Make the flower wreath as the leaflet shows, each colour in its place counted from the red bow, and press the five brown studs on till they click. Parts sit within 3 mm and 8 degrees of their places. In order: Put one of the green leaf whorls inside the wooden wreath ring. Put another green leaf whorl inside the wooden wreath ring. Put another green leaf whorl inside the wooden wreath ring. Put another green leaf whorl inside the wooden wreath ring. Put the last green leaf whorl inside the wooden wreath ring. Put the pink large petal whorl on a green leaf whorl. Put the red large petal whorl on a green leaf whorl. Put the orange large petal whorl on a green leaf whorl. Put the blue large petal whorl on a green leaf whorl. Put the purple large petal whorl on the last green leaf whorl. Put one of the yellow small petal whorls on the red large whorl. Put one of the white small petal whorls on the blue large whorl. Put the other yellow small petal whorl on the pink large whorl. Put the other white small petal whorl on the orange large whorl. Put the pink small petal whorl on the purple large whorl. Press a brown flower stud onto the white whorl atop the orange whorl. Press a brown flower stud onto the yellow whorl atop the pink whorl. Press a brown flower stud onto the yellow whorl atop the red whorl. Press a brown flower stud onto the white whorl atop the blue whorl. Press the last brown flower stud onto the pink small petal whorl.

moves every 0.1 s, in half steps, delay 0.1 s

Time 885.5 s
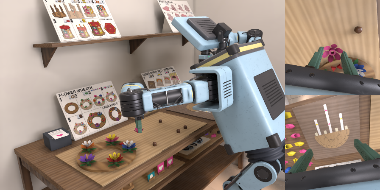C515 R607586681500600500430500428110e682529663 L482634554500600500522500402047e486573476

L419484424499490502500
L420488422499490502500
L420492422500492500500
L420494422500492500500
L420494422499490502500
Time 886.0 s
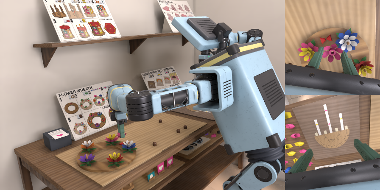C515 R607586681500600500430500428110e682529663 L461631533501600501530500405047e493571462

L420494422499490502500
L418496421499492502500
L418496421500492500500
L419496424500490500500
L424496428499490502500
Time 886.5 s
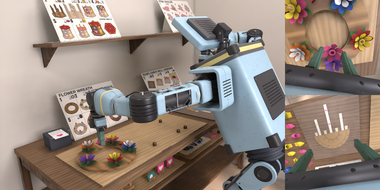C515 R607586681500600500430500428110e682529663 L441629514501600501537501407047e495571459

L435496437497492501500
L448496449497492501500e488494512
L464498467499492502500
L477498482
L491500492
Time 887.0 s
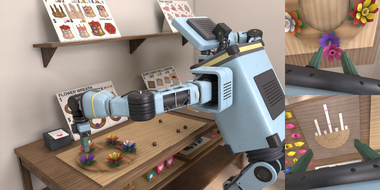C515 R607586681500600500430500428110e682529663 L427629501500600500544500410047e494570461

hold
L500500500
hold
L499500502
L501502507
L503504512
L504508517
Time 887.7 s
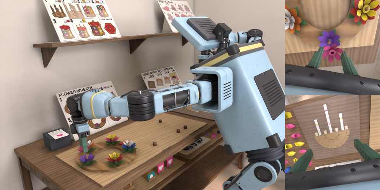C515 R607586681500600500430500428110e682529663 L426629501500600500544500410047e493570462

L504510517
L503512514
L502512510
L500512504
L499510502
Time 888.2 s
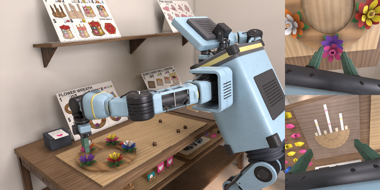C515 R607586681500600500430500428110e682529663 L427632504500600500544500410047e492571463

L500512500
L500516500
L500522500
L500526500
L500524500
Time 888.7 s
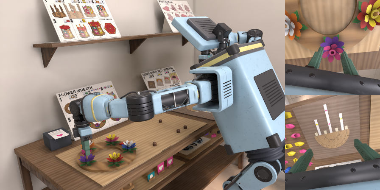C515 R607586681500600500430500428110e682529663 L427636504500600500544500410047e492572463

L500516500
hold
hold
hold
L500500500500498500514
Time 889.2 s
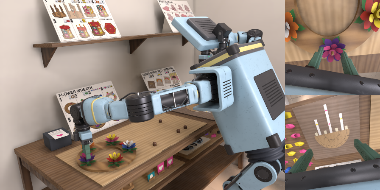C515 R607586681500600500430500428110e682529663 L427639505500600500544500410047e492573464

L500500500500498500510
L500500500500500500500
hold
hold
hold
L500484500
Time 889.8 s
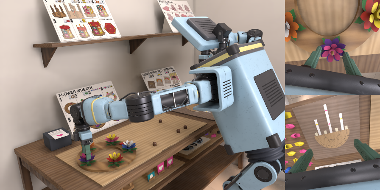C515 R607586681500600500430500428110e682529663 L427639505500600500545500411057e492573464

L500468504500502500500
L494454528499506502500
L488450558498514504475
L484468589498520504500
L481492605499524506500
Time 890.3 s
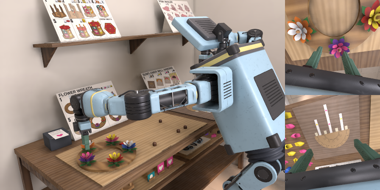C515 R607586681500600500430500428110e682529663 L425629516498600500536501407039e489571470

L478508612499526508500e465498581
L479512611499528508500
L478510612499528506500
L479514609499526506500
L481524605499526508500
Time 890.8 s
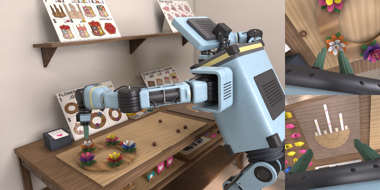C515 R607586681500600500430500428110e682529663 L420631543492600500514501401032e482572488

L483536595499526508500
L485544576499526508500
L489546556499526508500
L494536534499520506500
L496522520500514504500
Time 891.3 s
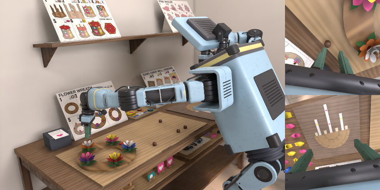C515 R607586681500600500430500428110e682529663 L416641564486599501490500400032e480577510

L497510507
hold
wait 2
L500502504
L501504509
L502510510
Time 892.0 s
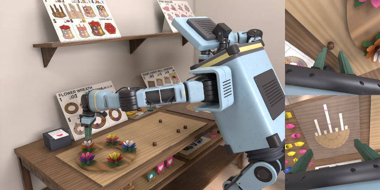C515 R607586681500600500430500428110e682529663 L416644566485599502486500401032e481578513

L503514508
L501520503
L500522500
L500518500
L501510503
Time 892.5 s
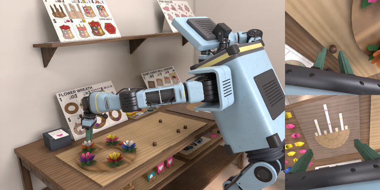C515 R607586681500600500430500428110e682529663 L416648567485599502486500401032e481581515

hold
hold
L500500500500500500477
hold
hold
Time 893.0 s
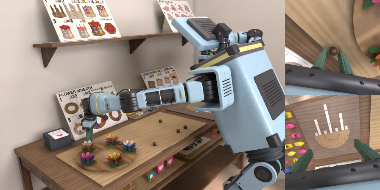C515 R607586681500600500430500428110e682529663 L416649567485599502486500401020e481581515

hold
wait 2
L500488489
L502474475
L504450454
L507434438
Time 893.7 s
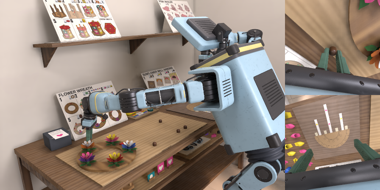C515 R607586681500600500430500428110e682529663 L416645564484599502486500401020e480578508

L509428423
L510436417
L508456421
L508478431
L506492450
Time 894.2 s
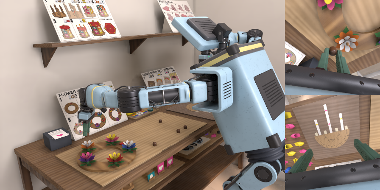C515 R607586681500600500430500428110e682529663 L419630544484599502486500401020e483572486

L503496468
L502498486
L500500496
hold
hold
L503506497
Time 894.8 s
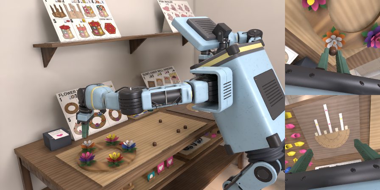C515 R607586681500600500430500428110e682529663 L419629538485599502486500401020e483572483

L506510496
L506512496
L505514498
L503514499
L501514498
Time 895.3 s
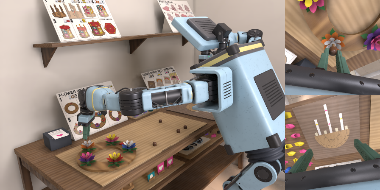C515 R607586681500600500430500428110e682529663 L420632537485599502486500401020e484573481

L500514500
L500516500e499496502
L500516500
L500514500
L502514501
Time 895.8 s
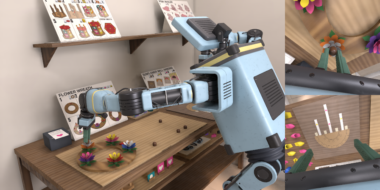C515 R607586681500600500430500428110e682529663 L420635537484599502486500401020e484572481

L500510500
L500508500
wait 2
L500500500
L500494500
hold
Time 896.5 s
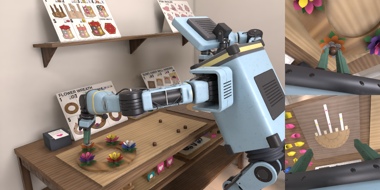C515 R607586681500600500430500428110e682529663 L420637537485599502486500401020e484573482

hold
hold
L500496500
hold
L500500500
L500502500500500500514
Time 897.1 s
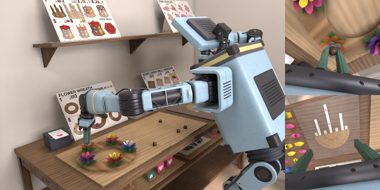C515 R607586681500600500430500428110e682529663 L420636537485599502486500401020e484573481

L500502500500500500507
hold
hold
L500502500
hold
hold
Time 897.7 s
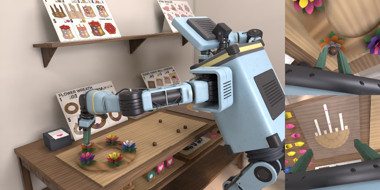C515 R607586681500600500430500428110e682529663 L420636537485599502486500401027e484573482

hold
L502486501
L505470504
L524458521
L547460542499500497505
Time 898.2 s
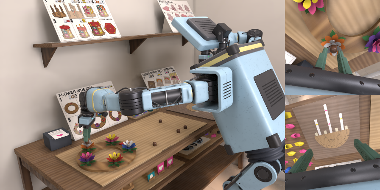C515 R607586681500600500430500428110e682529663 L421632538485599502486500401027e484572481

L565476561
L577500570500500496500
L580512571
L580514571500500496500
L580514571500500496500e491500537
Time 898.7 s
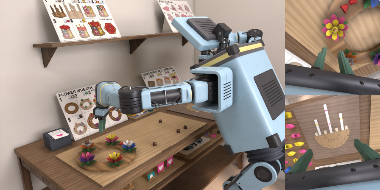C515 R607586681500600500430500428110e682529663 L442630556487599502486500401032e483572485

L581514574500500496500e491498542
L581514574500500496500e491502546
L582516572e491506551
L580514571500502496500
L580514571
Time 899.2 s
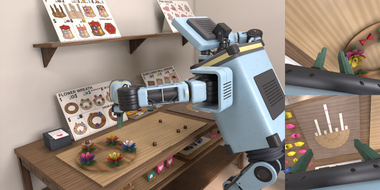C515 R607586681500600500430500428110e682529663 L465634576490600501486500401032e480572498

L580514571500500496500
L580514571500500496500
L580514573500500496500
L581514574500500496500e508506577
L580514571
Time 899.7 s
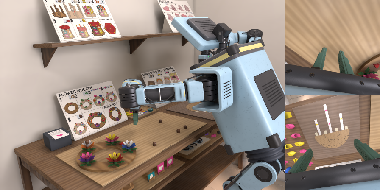C515 R607586681500600500430500428110e682529663 L484637593494600500486499401032e480575513

L580514571502500496500
L580516571500500496500
L580514571500500496500
L580514571
L576514567502500496500
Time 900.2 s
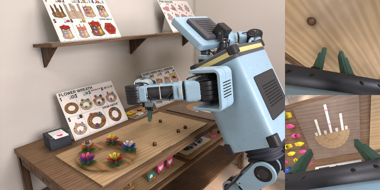C515 R607586681500600500430500428110e682529663 L506641612497600500486500401032e486578536

L564512558
L552508546500500496500
L535504530
L521504518
L509502508
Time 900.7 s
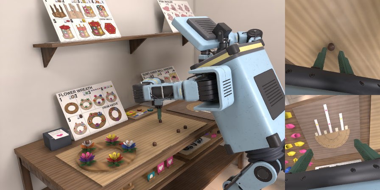C515 R607586681500600500430500428110e682529663 L521644625500600500486500401032e494581552

hold
hold
L498506499
L498512499
L498520499
L498524499
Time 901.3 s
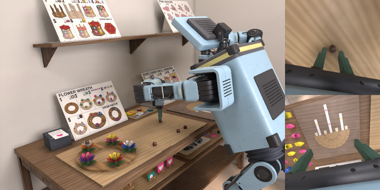C515 R607586681500600500430500428110e682529663 L521645625500600500486500401032e495582552

L500522500
L500514500
L500506500
hold
L500500500500500500477
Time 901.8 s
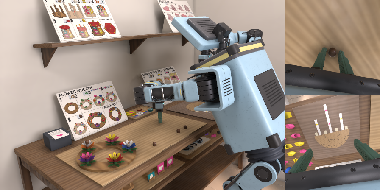C515 R607586681500600500430500428110e682529663 L521649625500600500486500401032e495584553

hold
hold
hold
hold
hold
L491498492500502500500
